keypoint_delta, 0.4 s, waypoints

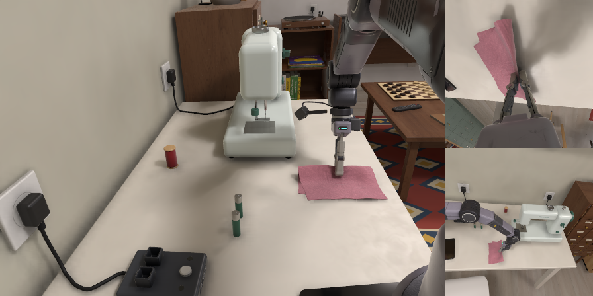R 228 379 616, -5 95 -30, 17 31 94, 3. Camera 1156, -3 45 89, 100 7 0

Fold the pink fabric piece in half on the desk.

R502502512498496490500500498
